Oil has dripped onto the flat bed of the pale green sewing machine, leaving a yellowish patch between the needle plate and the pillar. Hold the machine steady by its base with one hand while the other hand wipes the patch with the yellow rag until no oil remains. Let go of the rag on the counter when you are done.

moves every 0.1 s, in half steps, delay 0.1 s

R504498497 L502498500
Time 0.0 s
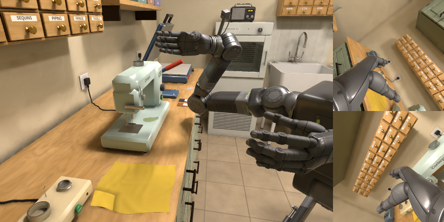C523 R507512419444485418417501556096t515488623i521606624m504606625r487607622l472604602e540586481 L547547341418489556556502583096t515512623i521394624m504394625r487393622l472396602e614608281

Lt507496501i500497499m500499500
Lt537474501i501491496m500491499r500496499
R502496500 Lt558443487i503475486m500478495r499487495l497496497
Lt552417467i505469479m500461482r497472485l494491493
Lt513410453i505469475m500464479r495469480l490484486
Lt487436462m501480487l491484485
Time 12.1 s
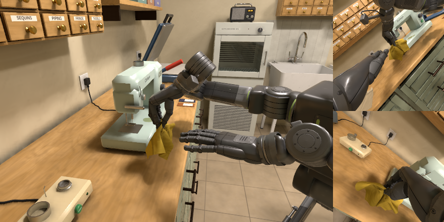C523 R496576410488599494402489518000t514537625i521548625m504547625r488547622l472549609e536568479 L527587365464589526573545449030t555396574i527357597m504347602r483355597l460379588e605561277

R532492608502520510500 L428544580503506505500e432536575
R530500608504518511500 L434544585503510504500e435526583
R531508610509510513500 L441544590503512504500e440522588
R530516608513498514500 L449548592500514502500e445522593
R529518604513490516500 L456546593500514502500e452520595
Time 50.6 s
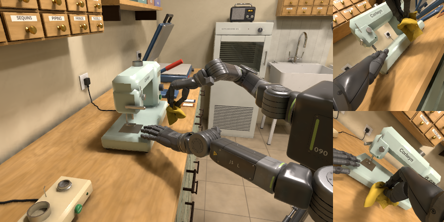C523 R507582458464593505408464513000t514534624i522548625m504550627r488547621l473584610e598566510 L497610414466588534562548438029t555396574i527357597m504347602r482355597l461379588e581578324

hold
hold
R502498498
hold
L502500498
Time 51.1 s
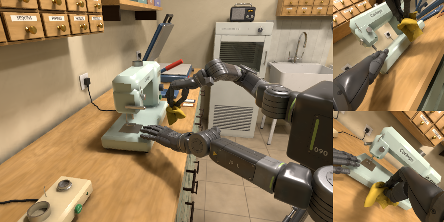C523 R507582458464593505408464513000t514534624i522548625m504550627r488547621l473584610e597566510 L497610414466588534562548438029t555396574i527357597m504347602r482355597l461379588e581578324

L501510496
L499522494500498500500
L499528496
R498500498 L502528498
R485508499501500504500 L502524500
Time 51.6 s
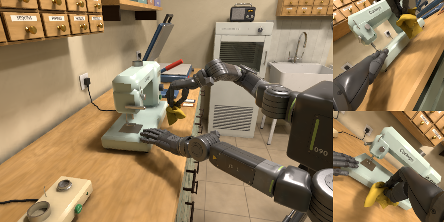C523 R507582458464593505408464513000t514534624i522548625m504550627r488547621l473584610e597566510 L497613414466588534562548438029t555396574i527357597m504347602r482355597l461379588e581580324

R470518502502500508500 L502520498m500501501
R446532505501500514500 L502520498m500501502
R428542508501502516500 L502520498m501501502r500502503
R422542508502502512500
R426534509 Lm501504505r501504505
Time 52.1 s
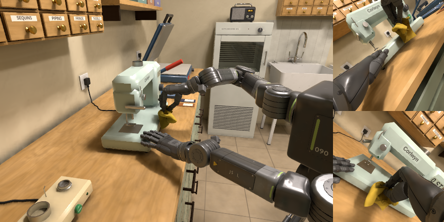C523 R495590460456590507411456513000t514534624i522548625m504550627r488547621l473584610e591566510 L497617414464586536561551439033t555396574i527353592m504343597r482351593l461379588e582583325

R432528508500500502500
R443522510 L502512498i500505506m501505506r500505506
R473516518 Li500505507m501506507r500506507
R504516528e523508503 Li500506507m501507508r500507508
R523516524e538506507 Li500507508m501507508r500508509
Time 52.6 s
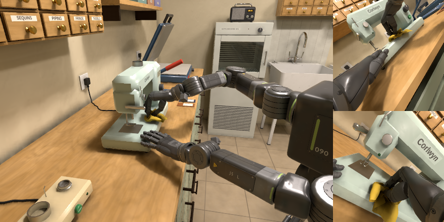C523 R482594462455589506412454513000t514535624i522548625m504550627r488547621l473584610e584566509 L497617414464586536561551440033t555396574i527353592m504344598r482352593l461379588e582583325

R528514507i496476487 Li500506507m501508509
R525512485 Li500508509r501508509
R518512466 Lm501508509r501509509
R501512457 Li500508509m501508509r501509510
R487512458 Li500508509m501508509
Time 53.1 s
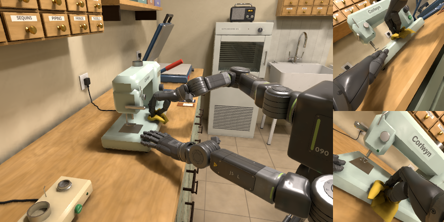C523 R487595462454589507412454513000t513538623i522550626m504553628r488548621l473584610e587567509 L497616414463585537561552440031t555396574i526355595m504346601r482354596l461379588e582583325

R478512472 Li501508509m501508509
R473512489 Li501508509
R476512513 Li501508508m501507508r501509509
R486512531 Lm501507507
R502512540 Lm501506506
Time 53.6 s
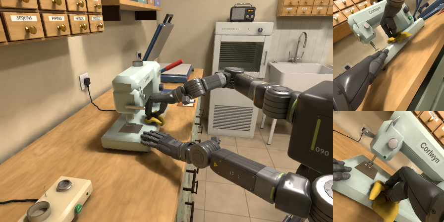C523 R482595459454589507412454513000t513538623i522550626m504553628r488548621l473584610e583566508 L497616414463585537561552440030t555396574i527356596m504346602r482355597l461379587e582583325

R516512540 Li500508508
R528512525 Lm501508507
R532512506e531506504
R527512480
R518510466 Li501508508m502509509
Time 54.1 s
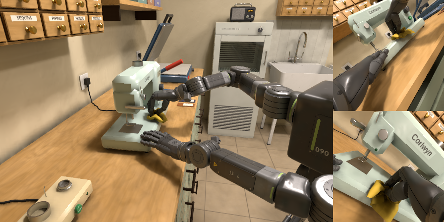C523 R487595465454588507413453513000t513538623i522551626m504553628r488548621l473584610e590567509 L497616414463585537561552440029t555396574i526356596m504347602r482355597l461379587e582583325

R501510455 Lr502508509
R487510456
R476510470 Li501508508
R472510491 Lr502507507
R477510515 Lr501507507
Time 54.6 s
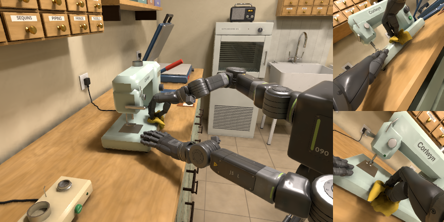C523 R486595457454589507412454513000t513538623i522550626m504553628r488548621l473584610e583567508 L497616414463585537561552440029t555396574i527357597m505347602r482355598l461379587e582583325

R486512531
R502512540 Lm501508509r501508508
R518510539
R528510525
R532510506 Lm501507508
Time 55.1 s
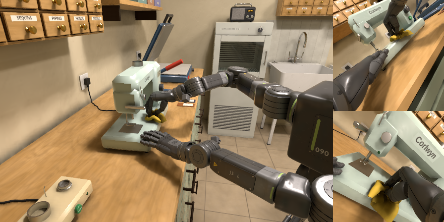C523 R485595464454589507412454513000t513538623i522551626m504553628r488548621l473584610e590566509 L497616414463585537561552440029t555396574i527357597m505347603r483355598l461378587e582583325

R525510481e511508504 Li500508508r501508507
R517510464 Lm501506507
R501510455
R487510458 Lr501508508
R476510472 Lm501507507r501507508
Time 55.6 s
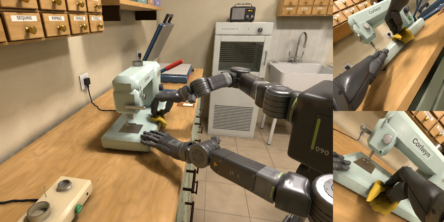C523 R489595460454589507412454513000t513538623i522551626m504553628r488548621l473584610e588567509 L497616414463585537561552440029t555396574i527357597m505347603r482356597l461378587e582583325

R472510491 Lm501506506
R476510513 Lm500507507r501508508l499498497
R486510531 Lm500506505r501508508
R499510545
R510510541 Lm500507506
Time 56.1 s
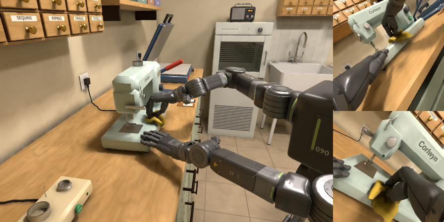C523 R484595460454589507412454513000t513538623i522551626m504553628r488548621l473584610e584567509 L497616414463585537561552440029t555396574i527357597m505347602r483355598l460378587e582583325

R511510512
R505510476
R501510453
R500510449 Lm501506506
R506510480
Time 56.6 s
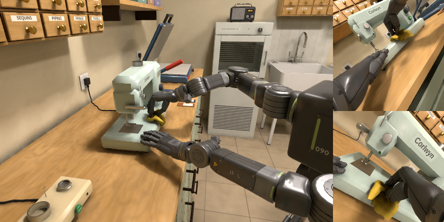C523 R485595459454589507412454513000t513538623i522551626m504553628r488548621l473584610e584566508 L497616414463585537561552440029t555396574i527357597m504347602r482355598l460379587e582583325

R514510518e529506504 Lm501506507
R518510539
R523506542 Li500508509m500506507r501507508
R537494519
R549482492 Li500508509
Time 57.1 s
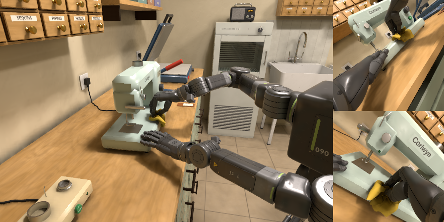C523 R489595464454589507412454513000t513538623i522551626m504553628r488548621l473584610e593566510 L497616414463585537561552440030t555396574i527356596m505347602r482355597l460379587e582583325

R537482482 L503520495i500507508r501507507
Li500508509r501506506
Li500509509
Li500511511r501507507
R500498498 Li500511511
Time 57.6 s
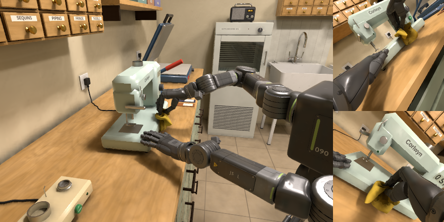C523 R495593462455589507412454513000t513538623i522550626m504553628r488547621l473584610e596566510 L497616414463585537560553440030t555396574i527356597m504347602r482355597l460379587e582583324

R511490496500500498500 Li500509509r501507507
R541468492498500492500
R563454489499500486500
R562456492499500486500e533492500 Li500508508
R542468494e520498498
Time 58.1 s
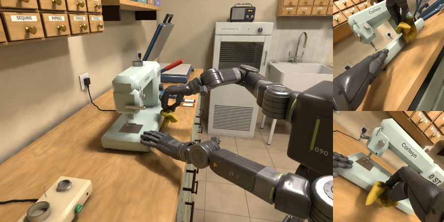C523 R502587462459591506410458514000t513538623i522550626m504553628r488547621l473584610e600565510 L497616414463585537560553440029t555396574i527357597m504347602r482355598l460378587e582584324

R517484494499500496500e511504502 Li500508507
Li500507507
R500500498500500498500 Lm500506506
hold
Li500508508
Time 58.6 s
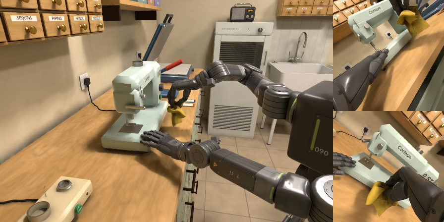C523 R508584461463593506408462514000t513538623i522550626m504553628r488547621l473584610e603565510 L497616414463585537560552440030t555396574i527356596m504347602r482355597l460378587e582583325

R497498496
hold
hold
hold
hold
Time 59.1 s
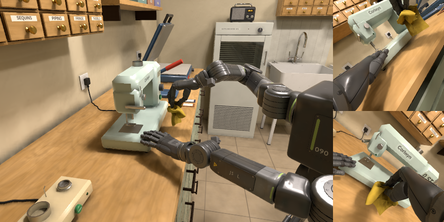C523 R508583461463593505408462514000t513538623i522550626m504553628r488547621l473584610e603565510 L497616414463585537560552440030t555396574i527356596m504347602r482355597l460378587e582583325

hold
Lm500506506
hold
hold
L505506493m500506507
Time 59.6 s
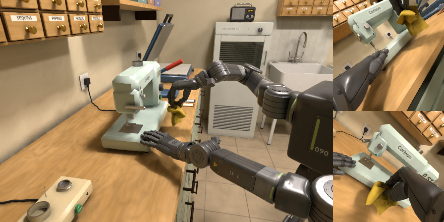C523 R508583461463593505408462514000t513538623i522550626m504553628r488547621l473584610e603565510 L497616414463585537560552440030t555396574i527356596m504347602r482355597l460378587e582583325

R499500496 L508488490i501508509
R497498484497498496500 L514458479
R496496468494496493500 L526430466495496495500m500503504e502448459
R490494439487492486500 L544422444497490496500i500501500m500498498r499499499
R486496413482490481500 L561436428497484495500i499496496m500496495r499495495
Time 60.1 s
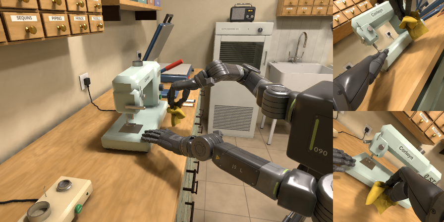C523 R507583457466594502407466513000t513538623i522550626m504553628r488547621l473584610e596564510 L500606410465587533563549440023t555396574i528364605m504351608r483362604l460378587e583575315

R485496395477488478500 L567452417499480494500i499494494r499494494e527480411
R481496387474486475500 L566454415499480494500i499494494m500496495e533460412
R480496384472486473500 L568454415497480495500e538454417
R480494384472486475500 L571454416497482495500r500499499e542458424
R482496383474486475500 L571456418497482496500i500499499e544468428
